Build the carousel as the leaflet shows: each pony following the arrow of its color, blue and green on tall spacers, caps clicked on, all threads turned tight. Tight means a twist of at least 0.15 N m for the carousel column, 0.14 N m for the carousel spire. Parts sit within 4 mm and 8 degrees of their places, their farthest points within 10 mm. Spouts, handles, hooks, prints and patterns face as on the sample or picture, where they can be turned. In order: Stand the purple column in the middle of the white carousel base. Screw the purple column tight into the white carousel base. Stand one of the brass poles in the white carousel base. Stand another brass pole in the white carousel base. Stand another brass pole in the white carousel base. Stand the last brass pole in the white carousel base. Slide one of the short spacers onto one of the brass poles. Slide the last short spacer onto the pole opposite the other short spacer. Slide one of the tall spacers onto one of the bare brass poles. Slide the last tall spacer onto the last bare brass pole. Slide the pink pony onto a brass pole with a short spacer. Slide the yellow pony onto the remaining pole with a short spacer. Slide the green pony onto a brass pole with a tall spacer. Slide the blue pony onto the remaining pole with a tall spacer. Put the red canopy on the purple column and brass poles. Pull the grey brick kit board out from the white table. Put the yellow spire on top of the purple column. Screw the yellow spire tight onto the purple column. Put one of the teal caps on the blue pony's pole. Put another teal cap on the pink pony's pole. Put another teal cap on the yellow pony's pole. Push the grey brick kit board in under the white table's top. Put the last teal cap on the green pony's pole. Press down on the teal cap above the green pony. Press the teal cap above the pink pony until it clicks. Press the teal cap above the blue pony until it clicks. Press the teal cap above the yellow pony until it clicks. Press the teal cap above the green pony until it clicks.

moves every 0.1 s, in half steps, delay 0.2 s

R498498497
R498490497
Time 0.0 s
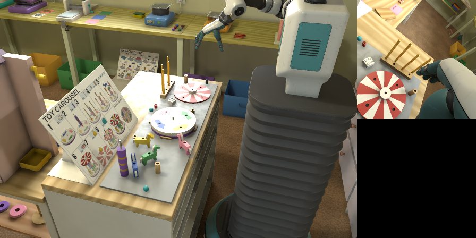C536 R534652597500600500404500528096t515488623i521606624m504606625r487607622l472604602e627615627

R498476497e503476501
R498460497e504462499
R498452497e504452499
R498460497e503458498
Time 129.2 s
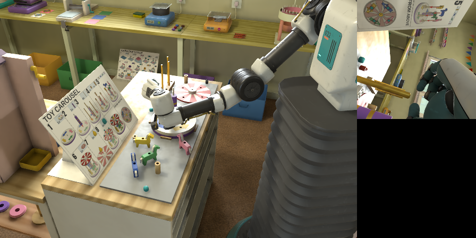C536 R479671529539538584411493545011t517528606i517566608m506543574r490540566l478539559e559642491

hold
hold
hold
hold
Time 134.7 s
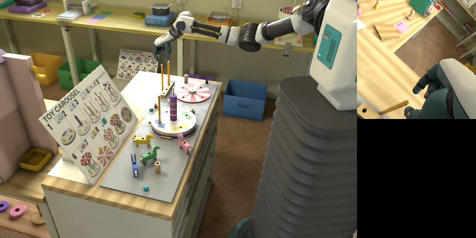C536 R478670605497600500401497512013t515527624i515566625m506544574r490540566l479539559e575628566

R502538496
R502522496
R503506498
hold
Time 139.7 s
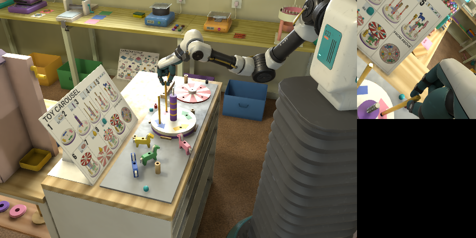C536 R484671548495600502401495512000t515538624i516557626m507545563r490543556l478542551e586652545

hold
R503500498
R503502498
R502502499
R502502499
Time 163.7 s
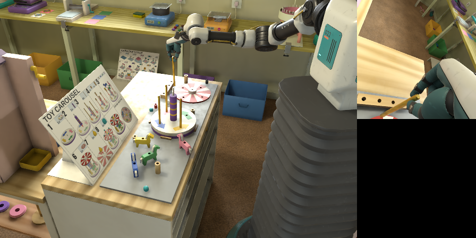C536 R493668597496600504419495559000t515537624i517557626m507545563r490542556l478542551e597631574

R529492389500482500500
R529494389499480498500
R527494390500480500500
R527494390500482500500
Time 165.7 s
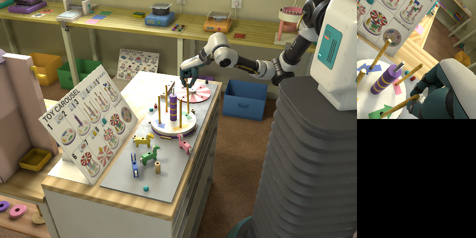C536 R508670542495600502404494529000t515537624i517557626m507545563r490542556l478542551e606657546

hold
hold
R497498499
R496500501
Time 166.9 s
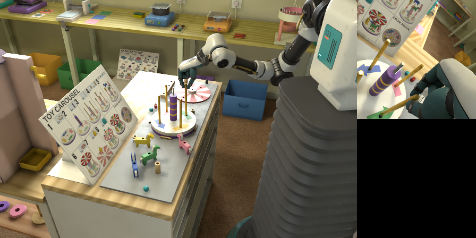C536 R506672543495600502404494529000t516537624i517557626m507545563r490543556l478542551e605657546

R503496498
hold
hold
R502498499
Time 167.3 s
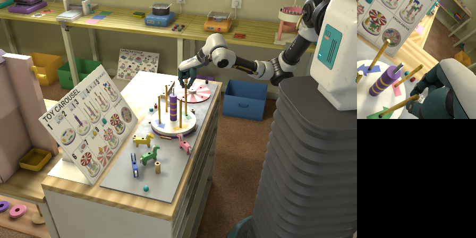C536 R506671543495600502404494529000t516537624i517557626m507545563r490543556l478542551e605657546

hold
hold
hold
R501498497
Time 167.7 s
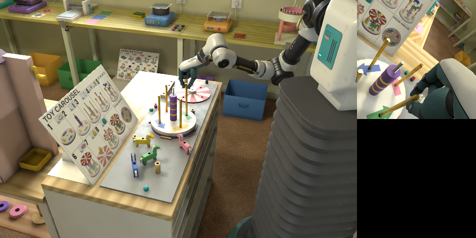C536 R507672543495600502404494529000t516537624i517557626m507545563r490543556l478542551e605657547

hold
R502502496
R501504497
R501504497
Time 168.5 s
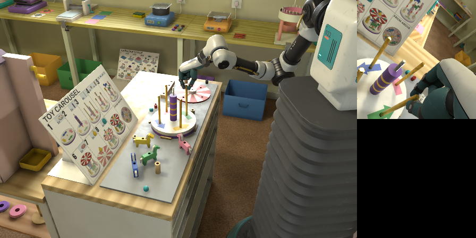C536 R507673543495600502404494529000t516537624i517557626m507545563r490543556l478542551e606657546

R502510496
R504510495502500503500
R506508494
R504504495t500508498i501490497
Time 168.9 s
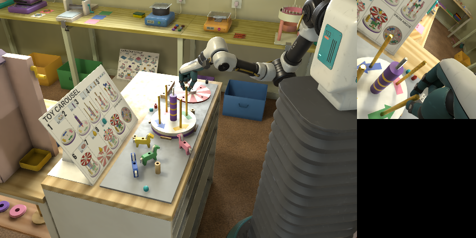C536 R507675543494600503404493529000t516537624i517557626m507545563r490543556l478542551e608658545

R501500497501500502500
hold
hold
R501498497t500506498i501493497
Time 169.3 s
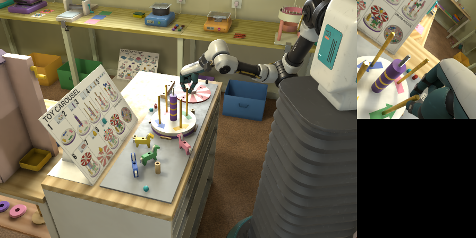C536 R508677542492600504405491529000t516537625i516556626m507545563r490543556l478542551e609659544

Rt500502499i500498499
Rt500499500i500501500
Rt500497500i500503500
Rt500495500i500505500
Rt500490500i499510500m500498503r500499502l500499504
Rt500493500i499508500m500499504r500498506l500499503
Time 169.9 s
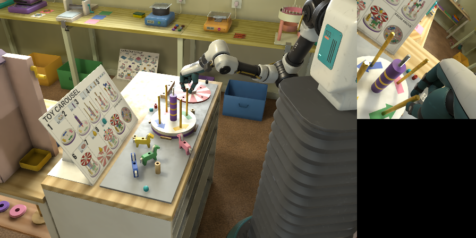C536 R508677542492600504405491529003t516534625i516559625m507545563r490543556l478542551e609659544

Ri499504500m500499508r500499504l501498506
Rl500500503
Rm500500503r500500502l500500503
R501494497m500500502l500500502
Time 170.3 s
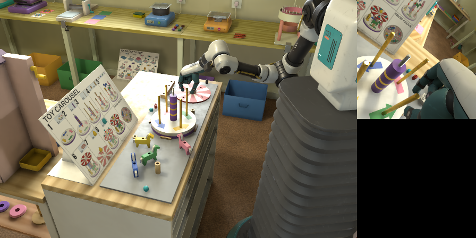C536 R508677542492600504405491529013t516527625i515567626m507543570r490541561l478540556e609659544

R501480497t500501500m500500502r500500502
R499466498r500500502
R499460498m499500502r500500502l501500501
R501462497r500500502
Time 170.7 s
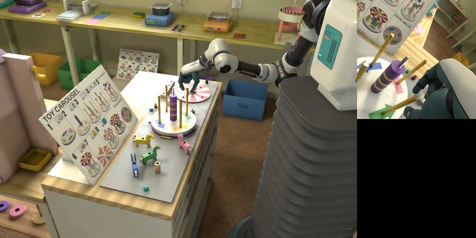C536 R508673542492600504405491529013t516527625i515567626m507543572r490541563l478540558e608658545

R501476497
Rr500499501l500499501
Rr500499501
hold
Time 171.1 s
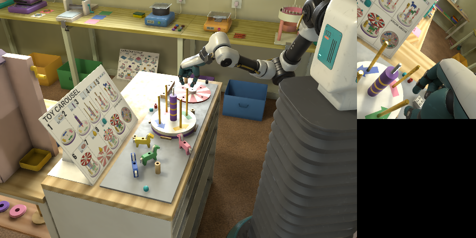C536 R508669542492600504405491529012t516528625i515567626m506543574r490541565l479540559e606657547

hold
hold
R501498497498502501500t500499500
R504508502494506502500t500496500i500504500
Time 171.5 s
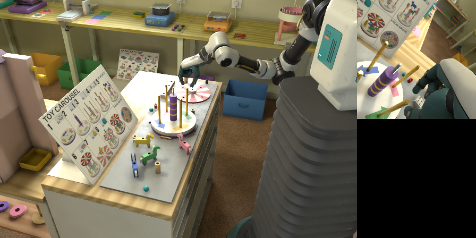C536 R508669542492600504405491529012t516527625i515567626m506543574r490540566l478539560e606657547

R507518510489510505500
R511530517481516508500
R514538522475520512500
R516544523471522514500
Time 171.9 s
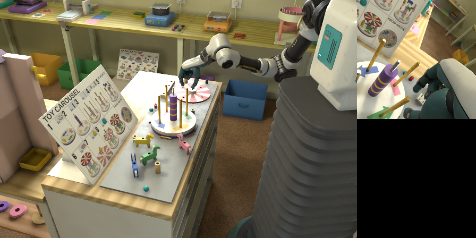C536 R509673544489599496407491536018t515524625i515570626m506543574r490540566l478539560e611654553

R516546523471524514500
R514546522470524513500
R514546522470524513500
R516548523470524513500
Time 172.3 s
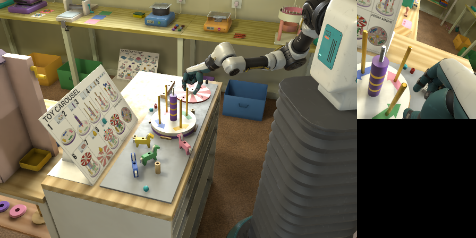C536 R512682549477595479416492553018t515524625i515570626m506543574r490540566l478539560e622645564

R517548522473524513500
R516550520473524513500
R514554517475522512500
R508554512483514507500
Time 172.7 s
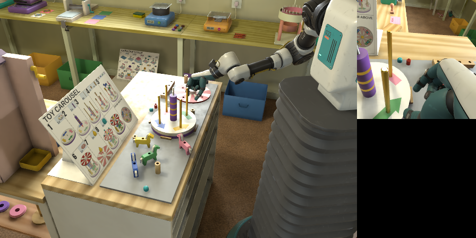C536 R515693553463586465427497568018t515524625i515570626m506543574r490540566l478539560e630643565

R502548503492506503500
R499526498498502501500
R499508498
R499498498
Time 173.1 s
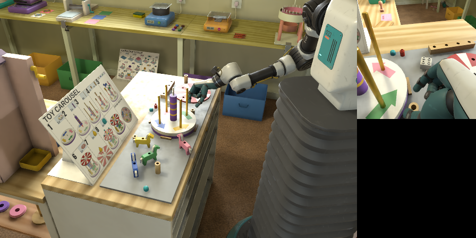C536 R516702555458582461431500573018t515524625i515570626m506543574r490540566l478539560e632647560

hold
hold
hold
R497498499
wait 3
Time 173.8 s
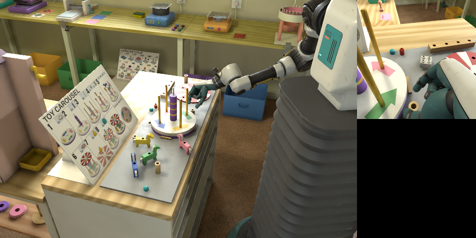C536 R515702555458582461432500573018t515524625i515570626m506543574r490540566l478539560e632647559

R499518498
R499536498
R499544498
R499540498
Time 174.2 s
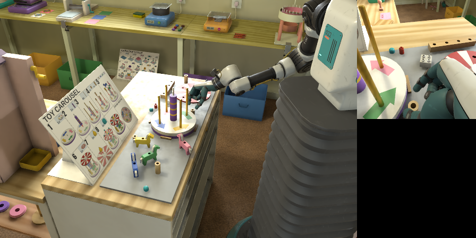C536 R515706555458582461432500573018t515524625i515570626m506543574r490540566l478539560e631650557

R499524498
hold
hold
hold
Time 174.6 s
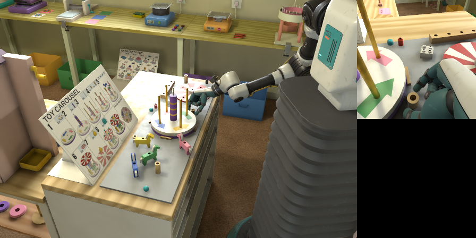C536 R515712555458582461432500573018t515524625i515570626m506543574r490540566l478539560e630653553

Rt500507500i500494500
hold
Ri500494500
Rt499505500i500494500
Rt499504500i500494500
Rt499505500i500493500
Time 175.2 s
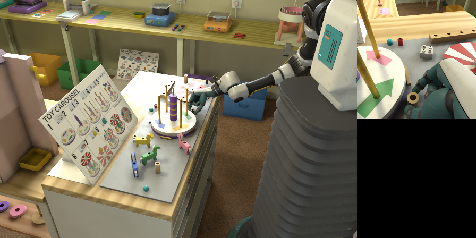C536 R515712555458582461432500573009t516530625i516565626m506543574r490540566l478539560e630653553

Rt500504498i500495498l501500499
Rm500500498r500500498l501501498
Rt501504498m500500497r500500497
Ri501497499l500500498
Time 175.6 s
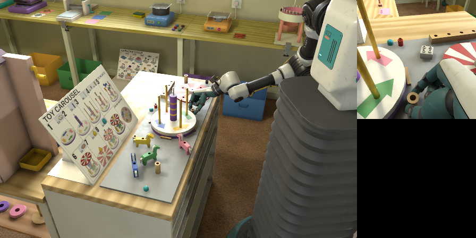C536 R515712555458582461432500573006t515531625i515561626m506543574r490540566l479539559e630652553

Rm500500497r500501498l500500498
hold
hold
R498476497
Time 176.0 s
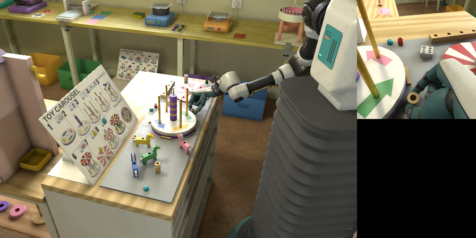C536 R515712555458582461432500573007t515531624i516562625m506543570r490541562l479539556e630653553

R493454500500498500500
R475434512500490500500
R455426523502482499500
R440418528502476499500
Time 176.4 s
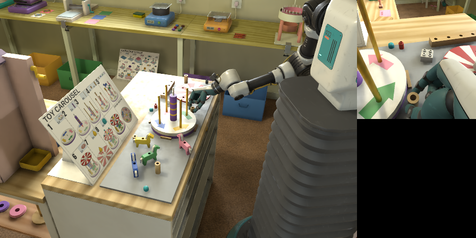C536 R514706556458582460431500572007t515531624i516562625m506543570r490541562l479540556e629648559

R434418527499472498500
R432414514500470500500
R436412497502470499500
R438412476502472499500
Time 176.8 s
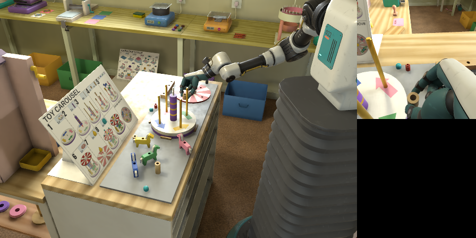C536 R502690561467582453419500558007t515531624i516562625m506543570r490541562l479540556e617636573

R444414460500472500500
R452420453500474500500
R456428452500476500500
R470462462499482498500
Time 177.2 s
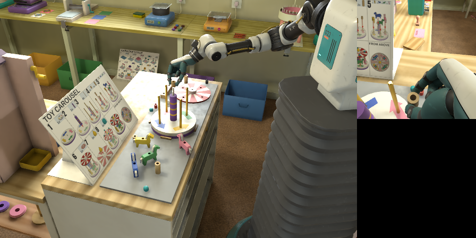C536 R490672556477582448408500540007t515531624i516562625m506543570r490541562l479540556e604632575

R481492475500488500500
R492504488
hold
R502498499500500500500
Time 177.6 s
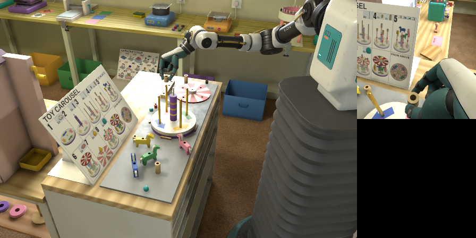C536 R484666550484582446404501529007t515531624i516562625m506543570r490541562l479540556e597636570

hold
hold
hold
hold
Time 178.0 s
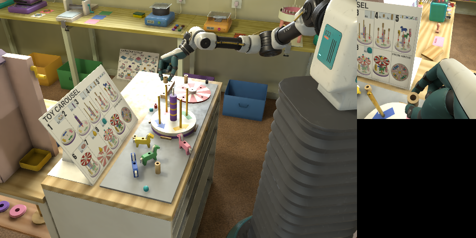C536 R484667550484582446404501529007t515531624i516562625m506543570r490541562l479540556e597636570

R502498496
hold
R503496498
R503496498
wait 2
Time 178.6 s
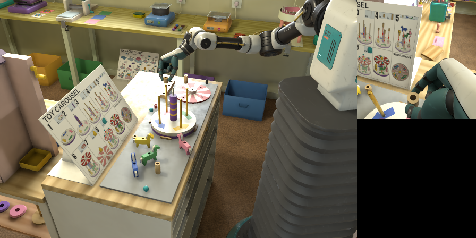C536 R485667550484582446404501529007t515531624i516562625m506543570r490541562l479540556e597636571

R501508497502500499500
R501520497
R501524497
R501520497
R501510497
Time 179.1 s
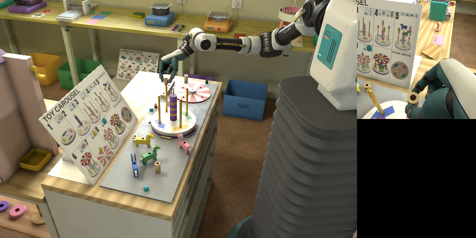C536 R485670549484583446404501529007t515531624i516562625m506543570r490541562l479540556e597638569

hold
hold
hold
R501516497
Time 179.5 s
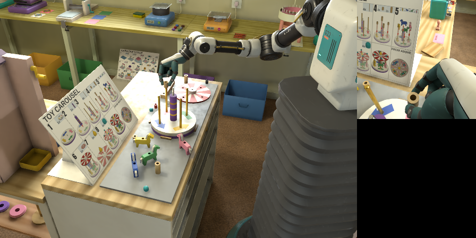C536 R485672549484583446404501529007t515531624i516562625m506543570r490541562l479540556e597639568

R502536499501500497500
R502556499
R501566497
R502574496
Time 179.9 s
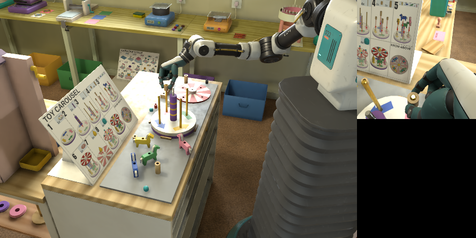C536 R485679550485583446404502529007t515531624i516562625m506543570r490541562l479540556e597642564

R501576497
R501574497
R501568497
R502556499
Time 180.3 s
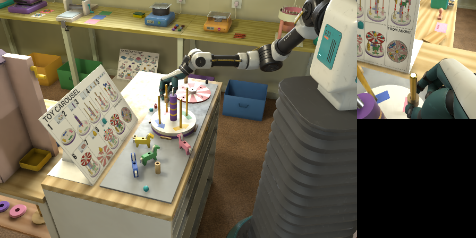C536 R485695549485583446404502529007t515531624i516562625m506543570r490541562l479540556e595649557

R502540499
R502518499
hold
hold
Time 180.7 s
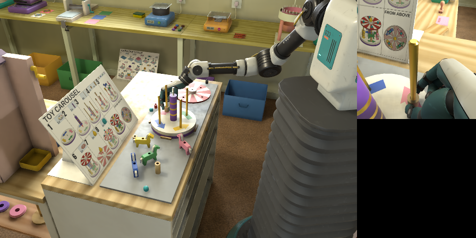C536 R485705549485583446404502529007t515531624i516562625m506543570r490541562l479540556e594651552

hold
hold
hold
Rt501503500i500498500
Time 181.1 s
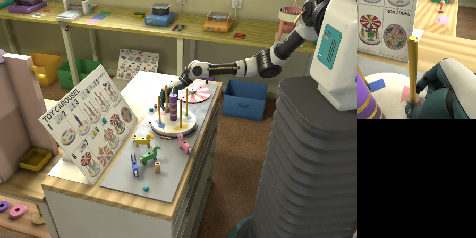C536 R485705549485583446404502529007t515531624i516562625m506543570r490541562l479540556e594651552

Rt500501500i500499500
Rt500498500i500501500
Rt500496500i500503500
Rt500494500i500506500m500500501
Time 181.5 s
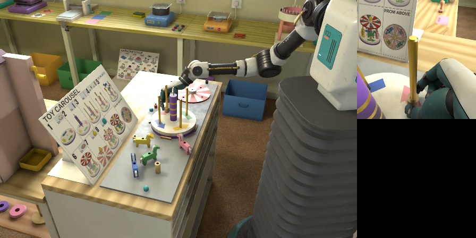C536 R485705549485583446404502529008t516530625i516562626m506543569r490541562l479540556e594651552

Ri499506500m500500502r500500502l500500502
Rt499498500
Rm500500502r500499503
R501492497m500500502r500500502l500500502
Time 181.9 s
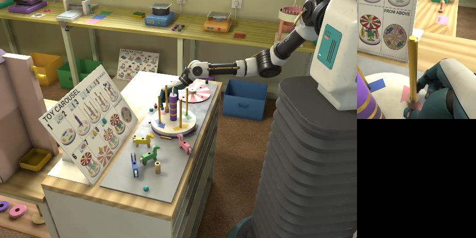C536 R485705549485583446404502529016t515525625i515568626m506543571r490541564l478540557e594651552

R501478497m500500502r500500502
R502466499m500500502r500500501
R502460499
R502466499
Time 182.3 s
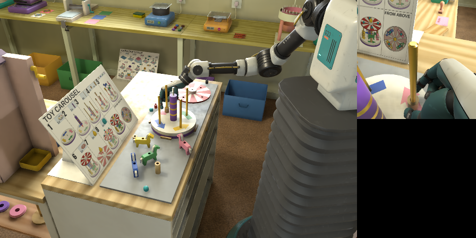C536 R485701549485583446404502529016t515525625i515569626m506543573r490541566l478539559e594650554

R501480497
hold
hold
R499474496t500498500i500501500
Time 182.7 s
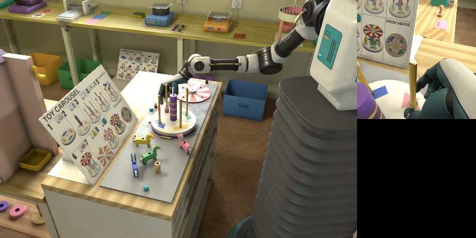C536 R485697549485583446404502529016t515525625i515569626m506543574r490540566l478539559e595649556

R499448491
R497422488503502501500
R494404484
R493392483503502501500
